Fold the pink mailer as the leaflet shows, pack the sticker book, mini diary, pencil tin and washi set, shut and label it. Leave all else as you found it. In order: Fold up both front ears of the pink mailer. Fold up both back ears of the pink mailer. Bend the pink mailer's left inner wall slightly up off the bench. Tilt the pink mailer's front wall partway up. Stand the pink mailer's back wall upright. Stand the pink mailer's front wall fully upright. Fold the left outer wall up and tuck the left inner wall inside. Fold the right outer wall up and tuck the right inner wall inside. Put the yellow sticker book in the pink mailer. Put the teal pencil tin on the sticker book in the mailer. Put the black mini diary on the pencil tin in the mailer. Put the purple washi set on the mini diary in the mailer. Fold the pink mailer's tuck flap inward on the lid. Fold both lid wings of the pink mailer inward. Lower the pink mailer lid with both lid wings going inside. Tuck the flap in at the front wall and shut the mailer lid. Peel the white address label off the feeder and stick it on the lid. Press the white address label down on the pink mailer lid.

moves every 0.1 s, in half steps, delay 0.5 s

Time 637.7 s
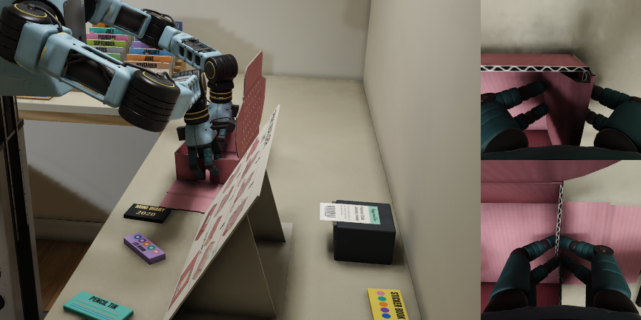C522 R486653608521598497479501402000t517490630i519503623m481507627r481493627e460586536 L491658663501600502522498598033t519525610i519475609m481475609r481525609e442591720

R498504499
Lt500498499m500499500r500498499
R498504499498500495500 L499502502t500496499i500500501r500495500
R498506499497500488500 L500504504500502500500t500498500m500500499
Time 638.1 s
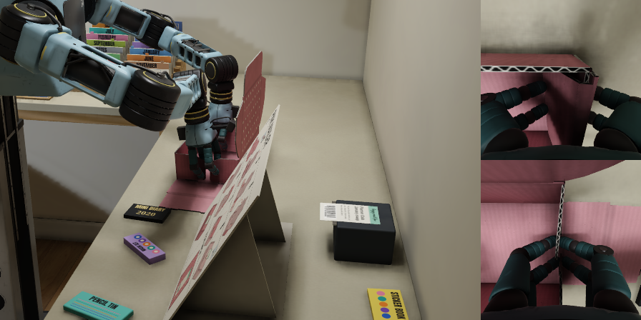C522 R486653609521598496479500402000t517490630i519503623m481507627r481493627e460586537 L491659663500600500522500598033t519525610i519475609m481474610r481525609e442592720

R497506501497500488500 L501506507t500499500i500502500m500501500r500499500
R497504501498500490500 L501508507t500494496i500511494m500511495r500492495
L502508510t500489492i500518488m500518489r500485489
R498504499 L502504510t500487490i500521485m500521485r500481485
L502500510t500490493i500516489m500516489r500485489
L500500509i500512493m500512493r500487491
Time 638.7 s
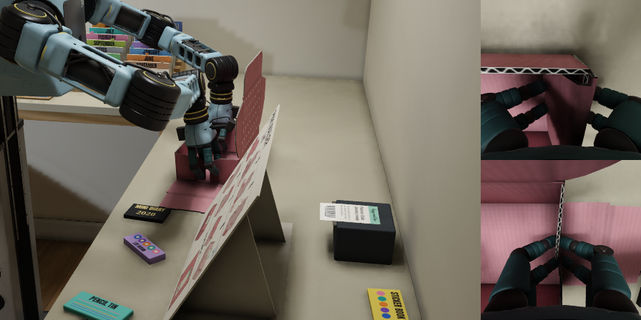C522 R486653609523597495479500402000t517490630i519503623m481507627r481493627e460586537 L491659663500600500522500597032t519523609i519475609m481474610r481522609e441592720

L498498504t500495494i500505498m500505498r500492496
Lt500489493i500509498m500508498r500487495
L499496502
Li500510496r500487494
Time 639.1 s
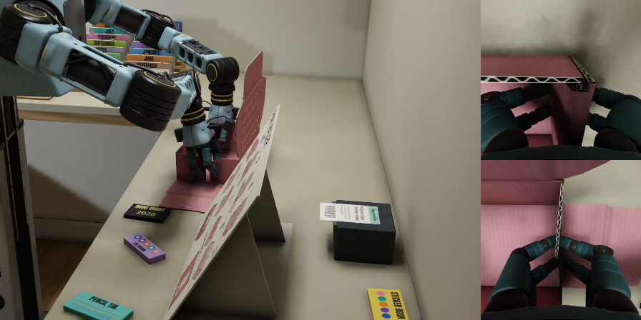C522 R486654609527596495479500402000t517490630i519503623m481507627r481493627e461586537 L492660665500600500523500597018t519517607i519483605m481483606r481517606e441592720

Lm500509495
Li500511493r500488491
hold
hold
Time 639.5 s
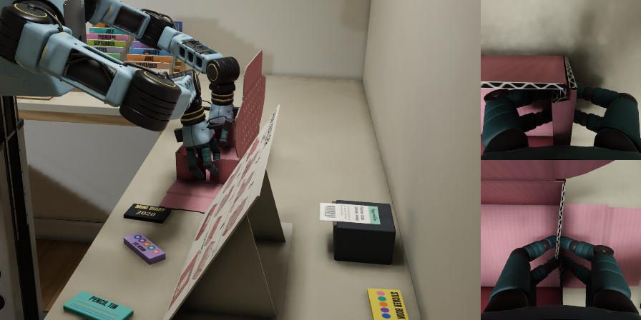C522 R486654609527596495479500402000t517490630i519503623m481507627r481493627e461586537 L492660666500600500523500597005t519512606i519491603m481491603r481511603e441592721

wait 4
L499496497
hold
hold
hold
L498502499
L498506499t500494494i500507496m500506498r500491494
L498512499t500497496i500503499m500501500r500495497
